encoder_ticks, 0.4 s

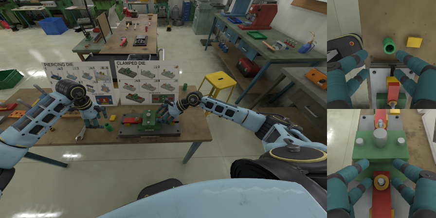R joints 31 55 -49 108 -91 50 -135, 464 -103 107, 19 72 -67, 97 -26 0, 37, tips 19 -27 131, 19 26 131, -19 25 131, -19 -25 131. L joints 58 42 -58 94 -113 99 28, 506 210 133, 1 -1 -100, 97 -26 1, 44, tips 19 30 130, 19 -30 131, -19 -30 131, -19 30 130. Torso joints 750. Base. Camera 126 -22 623, 59 -18 -79, -28 -96 0
2400,2668,1492,3281,1016,2618,513,37,19,-27,131,19,26,131,-19,25,131,-19,-25,131,2703,2523,1390,3116,761,3176,2371,44,19,30,130,19,-30,131,-19,-30,131,-19,30,130,750,0,0,2048

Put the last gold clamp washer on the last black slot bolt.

2409,2676,1499,3292,1021,2628,525,36,19,-26,131,19,26,131,-19,26,131,-19,-26,131,2703,2524,1390,3117,761,3176,2371,44,19,30,131,19,-30,131,-19,-30,131,-19,30,130,751,0,0,2048
